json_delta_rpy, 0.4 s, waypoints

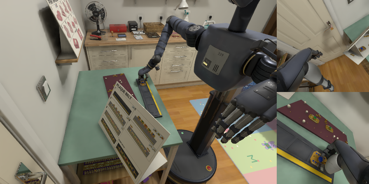R 302 -445 31, 0 -1 -100, 98 -18 0, 13, tips 15 27 124, 15 66 125, 7 45 65, -10 42 57, -22 42 52. L 400 345 426, 0 0 -100, -100 0 0, 96, tips 15 12 123, 21 -106 124, 4 -106 125, -13 -107 122, -28 -104 102. Base. Camera 729 474 718, -31 -72 -62, -93 37 3

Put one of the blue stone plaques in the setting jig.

{"right": {"position": {"x": 1.5, "y": -0.5, "z": 17.3}, "grip": 0.17, "thumb": {"thumb_x": 0.0, "thumb_y": -1.5, "thumb_z": 0.1}, "index": {"index_x": 0.0, "index_y": 2.6, "index_z": 0.0}, "middle": {"middle_x": 0.0, "middle_y": -0.5, "middle_z": 1.5}, "ring": {"ring_x": 0.0, "ring_y": 0.0, "ring_z": 1.0}, "little": {"little_x": 0.7, "little_y": -1.0, "little_z": -0.2}}, "left": {"position": {"x": 0.5, "y": -0.3, "z": -0.7}}, "base": {"forward": 0.6, "left": 0.0, "turn_left": 0.0}}
